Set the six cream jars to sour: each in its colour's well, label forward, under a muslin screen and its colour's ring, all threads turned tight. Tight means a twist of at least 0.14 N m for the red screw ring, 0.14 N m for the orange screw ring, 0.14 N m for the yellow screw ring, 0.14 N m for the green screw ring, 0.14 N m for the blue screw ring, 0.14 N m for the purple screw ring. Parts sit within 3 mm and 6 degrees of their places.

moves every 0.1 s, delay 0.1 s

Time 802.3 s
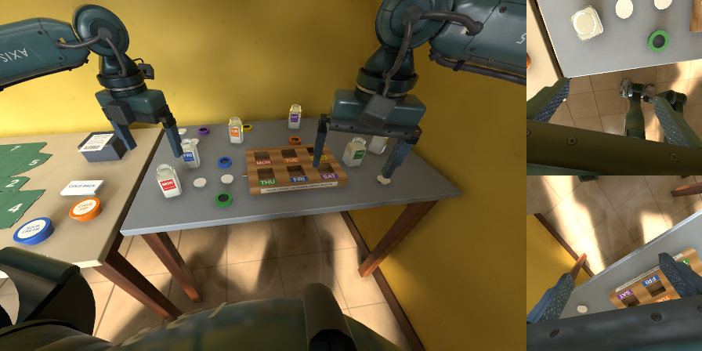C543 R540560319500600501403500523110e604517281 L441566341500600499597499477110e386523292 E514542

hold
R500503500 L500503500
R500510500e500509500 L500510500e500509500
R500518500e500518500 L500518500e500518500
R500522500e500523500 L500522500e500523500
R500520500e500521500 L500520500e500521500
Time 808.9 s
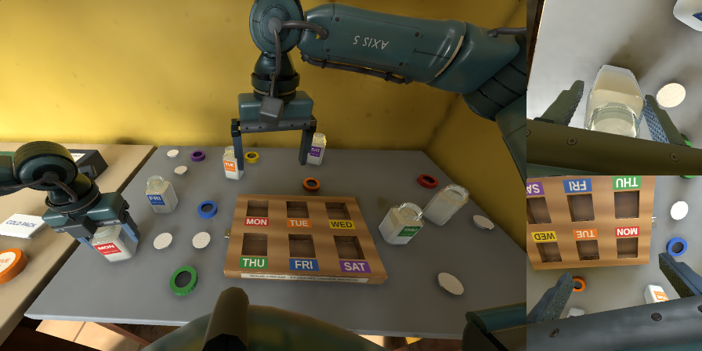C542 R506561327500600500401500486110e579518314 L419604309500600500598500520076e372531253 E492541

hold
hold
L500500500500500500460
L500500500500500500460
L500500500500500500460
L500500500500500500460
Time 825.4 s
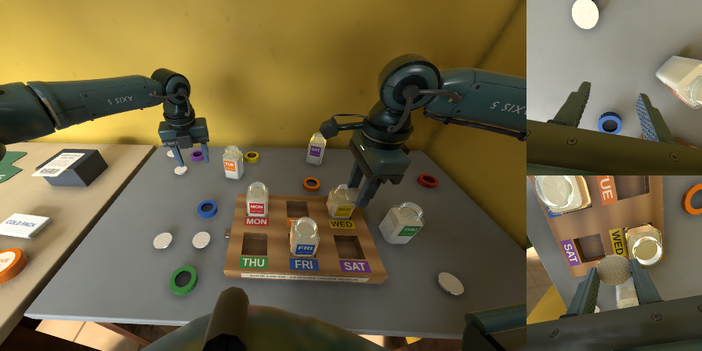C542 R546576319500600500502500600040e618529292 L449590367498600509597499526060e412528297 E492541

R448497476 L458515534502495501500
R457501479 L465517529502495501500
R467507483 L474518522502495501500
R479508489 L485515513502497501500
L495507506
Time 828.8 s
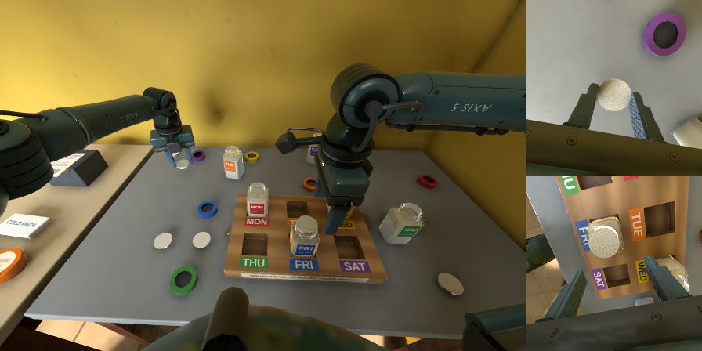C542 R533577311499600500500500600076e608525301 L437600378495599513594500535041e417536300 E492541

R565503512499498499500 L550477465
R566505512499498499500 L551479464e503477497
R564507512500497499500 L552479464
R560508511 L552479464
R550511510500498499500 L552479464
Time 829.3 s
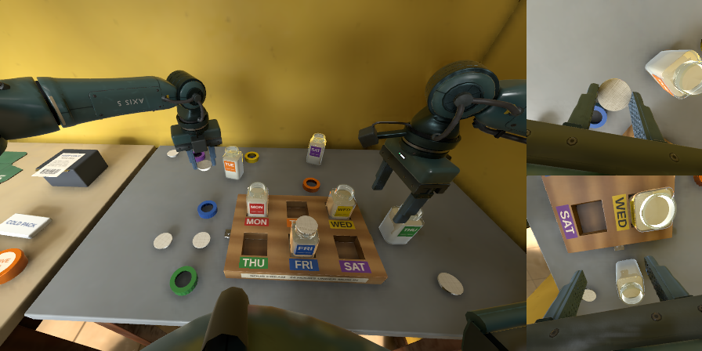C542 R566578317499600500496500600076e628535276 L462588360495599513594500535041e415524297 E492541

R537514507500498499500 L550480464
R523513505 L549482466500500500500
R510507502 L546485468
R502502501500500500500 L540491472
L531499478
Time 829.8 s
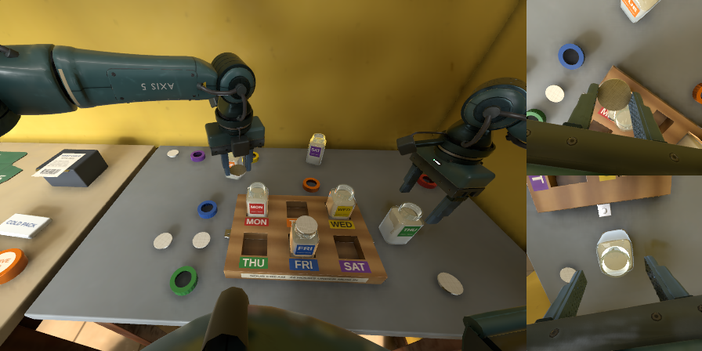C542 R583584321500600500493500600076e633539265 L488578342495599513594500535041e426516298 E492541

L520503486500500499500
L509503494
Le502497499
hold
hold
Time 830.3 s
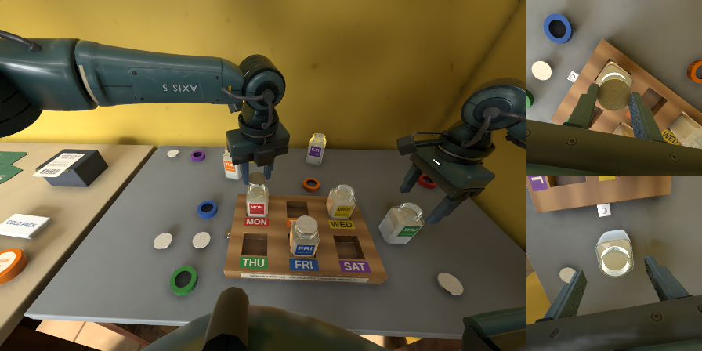C542 R583584321500600500493500600076e633539265 L498578335495599513594500535041e431515299 E492541

hold
R500517501500503500500 L501508500
R500535502500507500500 L502515499
R500543502 L502517499
R500538501 L500512500
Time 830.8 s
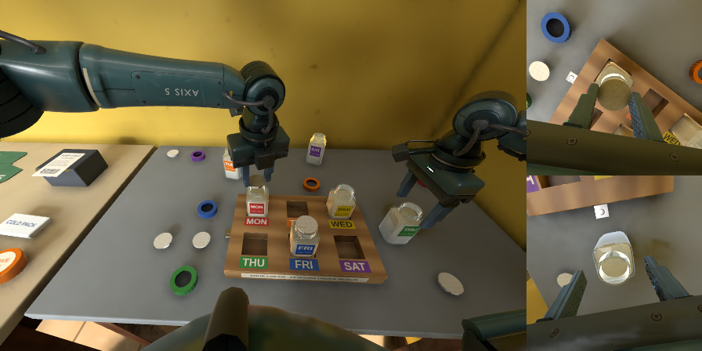C542 R583590321500600500498500600076e633540265 L498581335495599513594500535041e432515299 E492541

R500528500 L500506500
R500519500 L500502500
R500509500
R500503500
hold
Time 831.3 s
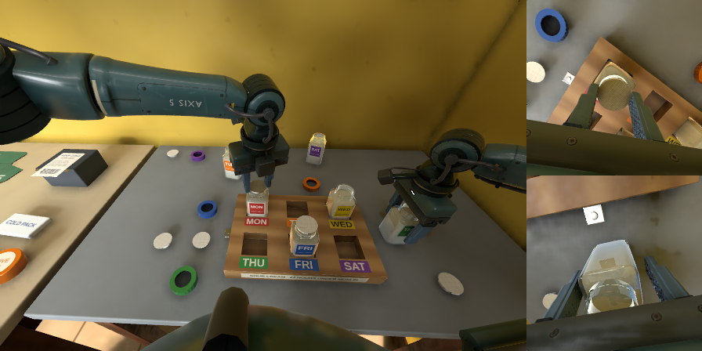C542 R583604321500600500499500600076e633542265 L498584335495599513594500535041e432517300 E492541

hold
R500500500500500499460 L500500500500500500519
R500500500500500499460
R500500500500500500460
R500500500500500500460
R500500500500500500460
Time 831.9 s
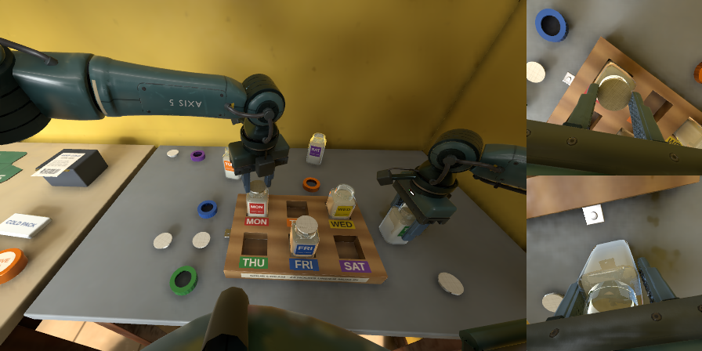C542 R583604321500600500499500600055e633542266 L498584335495599513594500535041e432517300 E492541

R500500500500500500490
R500500500500500500490
R500500500500500500490
hold
hold
R500492500 L497494499
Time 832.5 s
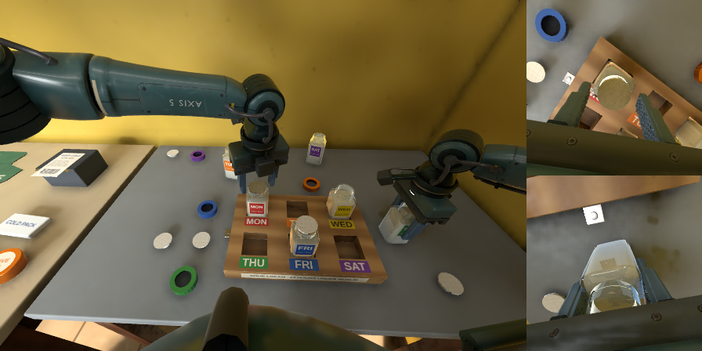C542 R583604321500600500499500600054e633542265 L498584335495599513594500535060e432517300 E492541

R499478500 L493483497499500500500
R496463500500501500500 L481481493498501499500
R490453498 L464493488497501499500
R480450497 L452506484497501499500
R469454496500500500500e492484521 L449514482497501499500
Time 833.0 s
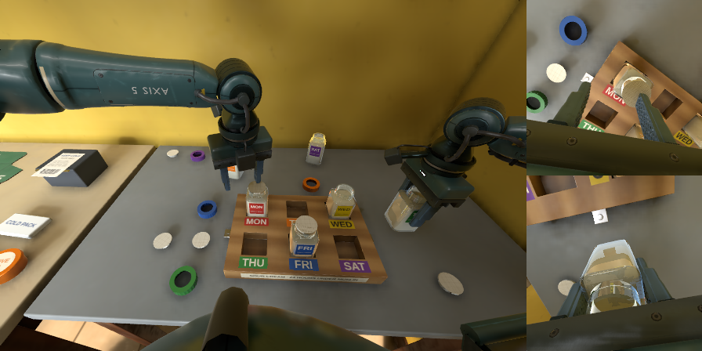C542 R580588321500600500500500600054e632540266 L487579331496599510594500534060e423515297 E492541

R459463495 L449517482497501499500
R451472494 L448519482497501500500e454508476
R446482493 L448519482497501499500
R444489493 L449520482497501499500
R443493492500501501500 L451521483496501500500
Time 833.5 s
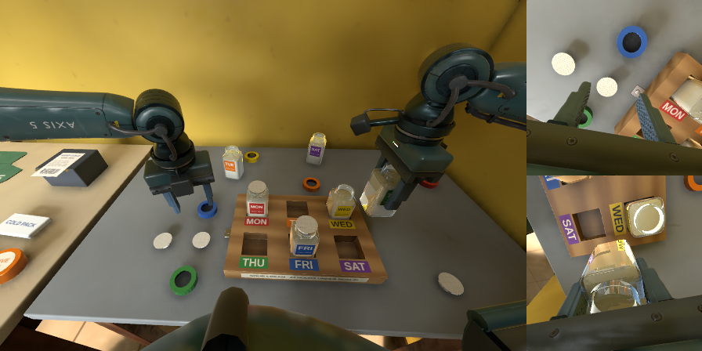C542 R557573317500600500500500600054e624531282 L460588321499600506595499532060e398519285 E492541

R443494492e463481539 L456521485496501500500
R443494493e459479537 L463520488497501500500
R442494493e454480535 L473520490498501499500
R443496492e451483531 L484516494498500500500
R443498492501501500500 L493508497
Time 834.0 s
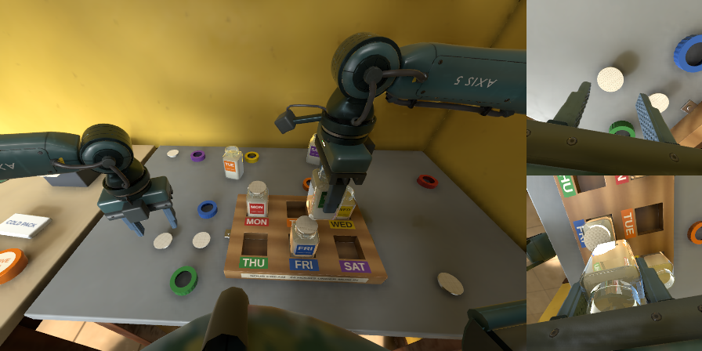C542 R527570313500600499501501600054e604521303 L441599315501600501595499531060e382527271 E492541

R445504493
R446514493
R455525494500500501500
R467534496
R480537499
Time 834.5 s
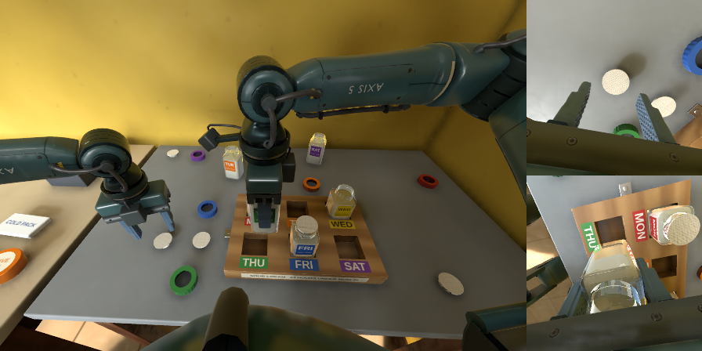C542 R501577309501600500502500600054e577518315 L440600314500600500595500531060e382528271 E492541

R490534500
R497524500500501501500e496509503
R500511500
hold
hold
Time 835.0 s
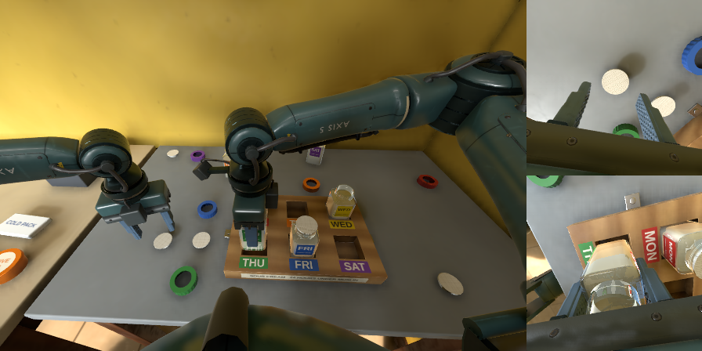C542 R497590308500600500503500600054e570524318 L440600314500600500595500531060e382528271 E492541

R501504502500500498500 L501515501
R501511502500500497500 L502528501
R500517502 L501529501
R500519501 L500519501
R500517500 L500509500
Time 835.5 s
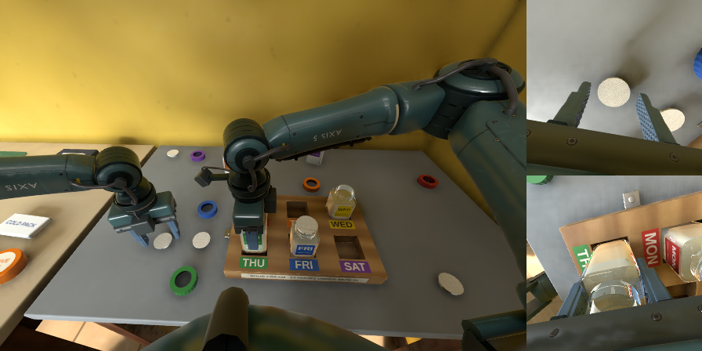C542 R497595309502600500503500600054e569526319 L441610315500600500595500531060e382532273 E492541

R501515500 L500503500
R500510500
R500506500
hold
hold
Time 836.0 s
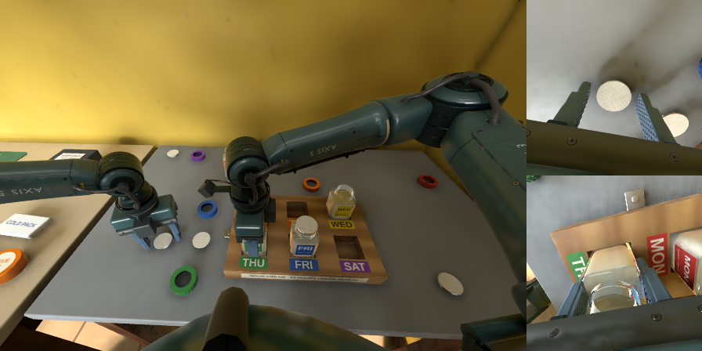C542 R497602309502600500503500600054e568530320 L441612315500600500595500531060e383533273 E492541

hold
R500500500500500500516 L500500500500500500476
hold
hold
hold
hold
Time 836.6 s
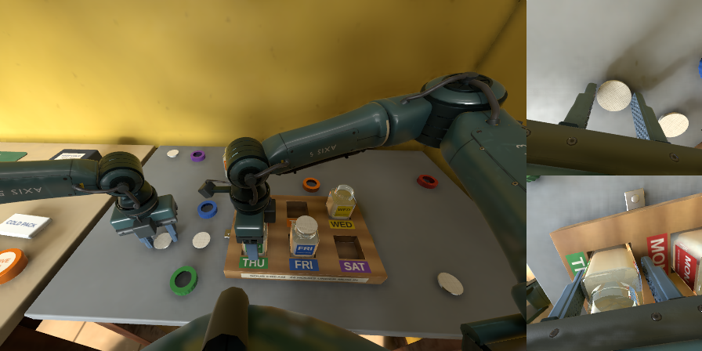C542 R497602309502600500503500600070e568530320 L441612315500600500595500531042e382533273 E492541

hold
R500492500
R500477500500500502500
R499461500500500502506
R499450500
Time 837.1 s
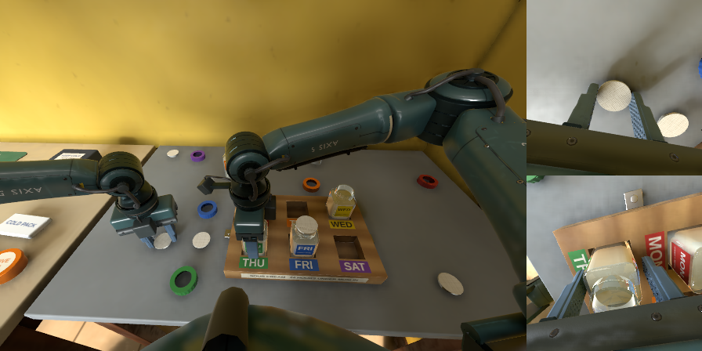C542 R497598309501600500503500600070e569528319 L441612315500600500595500531041e383533273 E492541

R498447505500501501500
R496450515500502503500e504477492
R491464530500503504500 L502493500e501492500
R485484546500504505500 L505480500e501487499
R482500555500505506500 L514470499
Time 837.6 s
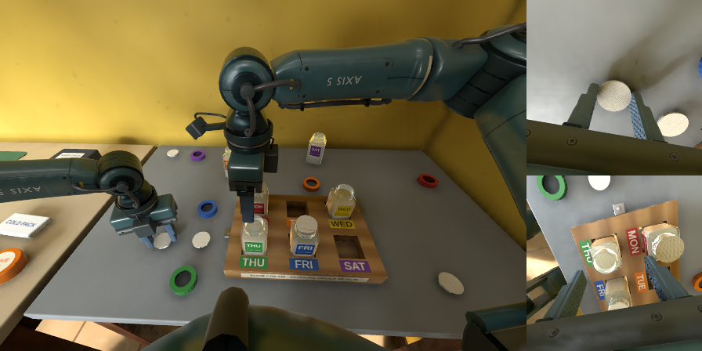C542 R495573316497600500506500600076e572517316 L441610315500600500595500531041e383532273 E492541

R482507559501506506500 L528467497
R482508559501506506500 L540468496
R482508559501505506500 L546470495
R482509560502505506500 L548472495500500499500e532480524
R482509560502506506500 L550473495
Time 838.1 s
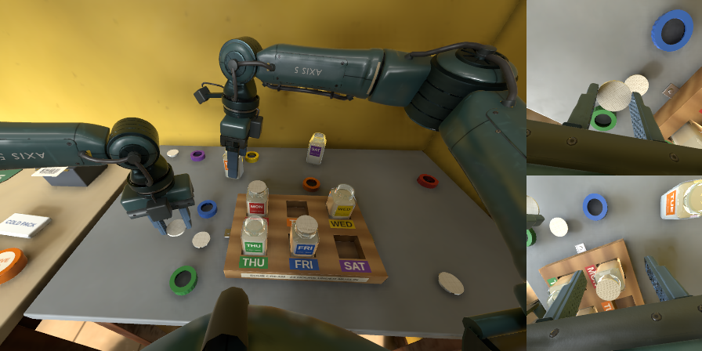C542 R485574346486599501515501599076e562524319 L456594313499600500595501531041e391524280 E492541

R482509557502506506500 L551475495
R483510553502506506500 L551476495
R486514544502505506500 L549478495
R490518532503504505500 L547481495e540485514
R493516519502503503500 L541487496
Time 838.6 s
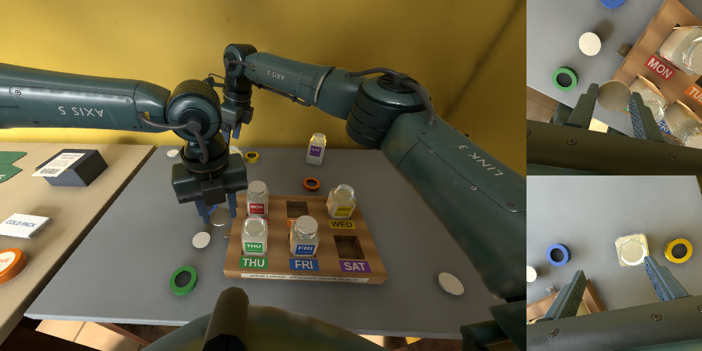C542 R476579374476597505525501597076e543532319 L483581311500600500595500531041e411515292 E492541

R497509509502502502500 L532495497
L520501498
L509502499
R499500500 L502500500
hold
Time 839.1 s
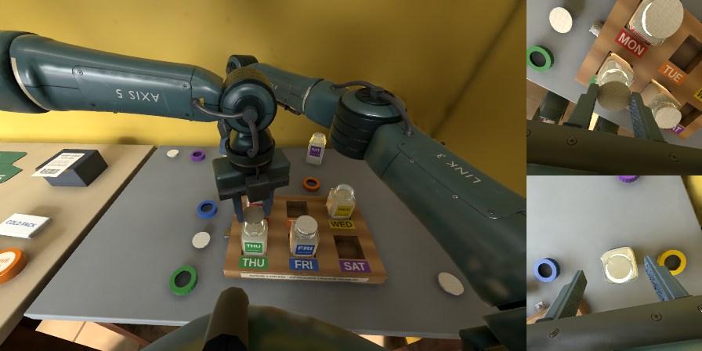C542 R474583379473596508528500596076e538535318 L497578309500600500595500531041e424512296 E492541

hold
R499518503 L500508500
R498536505500499500500 L501515500
R498544503 L501517500
R499537501 L500512500
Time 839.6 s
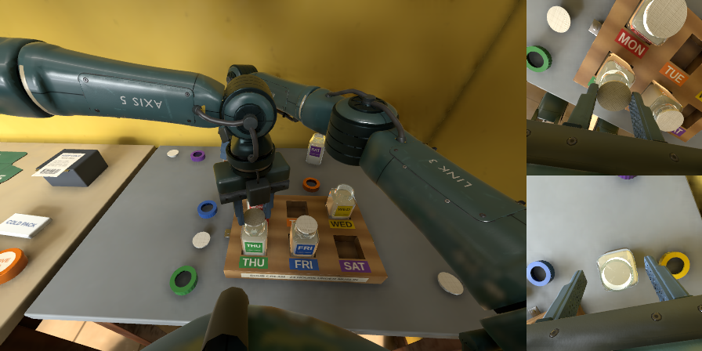C542 R474590380473596508527500596076e536539318 L497581309500600500595500531041e424514297 E492541

R500528500500500500500 L500506500
R500519500
R500510500
L500500500
hold
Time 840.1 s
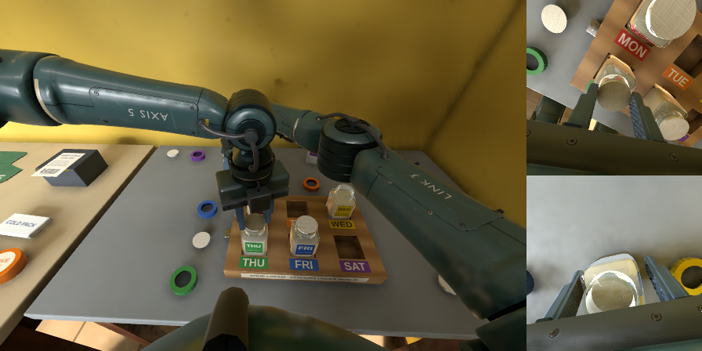C542 R474603380473596507527500596076e535546317 L497584309500600500595500531041e424515298 E492541

hold
R500499500500500500460 L500500500500500500519
R500500500500500500460
R500500500500500500460
R500500500500500500460
R500500500500500500460
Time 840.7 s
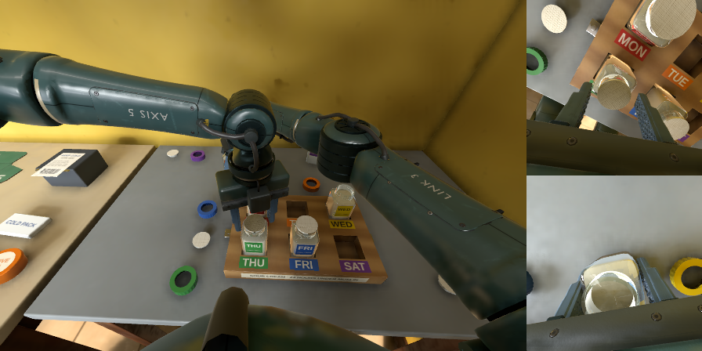C542 R474603380473596507527500596054e535546318 L497584309500600500595500531060e424515298 E492541

R500500500500500500490
R502493500500500500490 L497494500
R506481499500498500490 L492482501
R516473497500497500500 L480482504
R531474492500496500500 L464496507
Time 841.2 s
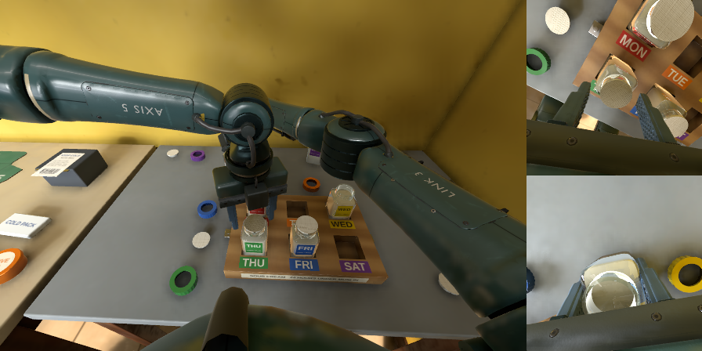C542 R475600380473596507526500597054e537544318 L496581309500600500595500531060e423514296 E492541

R543480487500496500500 L451513509e459508485
R548485482500495500500 L447523510e457512483
R547488476500495500500 L452528508
R546490472499495500500 L459532507500501501500
R543491467499496500500 L470533505
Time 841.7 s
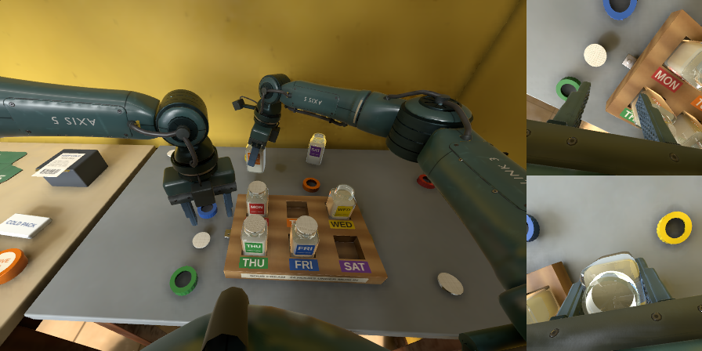C542 R495591373473596506518499598054e567538320 L473587314501600500595499531060e403519289 E492541

R539492462499496500500e553493483 L482530504
R534492458500495500500e548493481 L491522501
R530493455500495500500e543493479 L497511500
R525496454499495500500
R519498455499495500500
